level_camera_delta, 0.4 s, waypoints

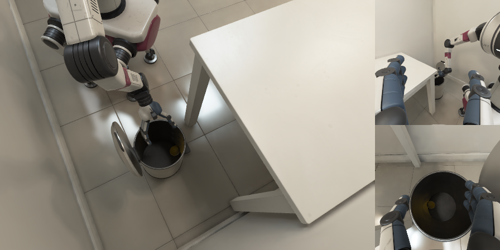R -50 923 311, 38 71 -60, -84 0 -54, 116, tips 0 -69 145, 23 64 147, 0 65 147, -23 64 147. L 197 375 877, -40 9 -91, -91 7 41, 126, tips 0 76 145, 23 -74 147, 0 -74 147, -23 -74 147. Camera 1371, 7 93 35, 100 -7 0

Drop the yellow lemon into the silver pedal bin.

R508427537500500500510t500494499i500510499m500509499r500508499 L500500500500500500500
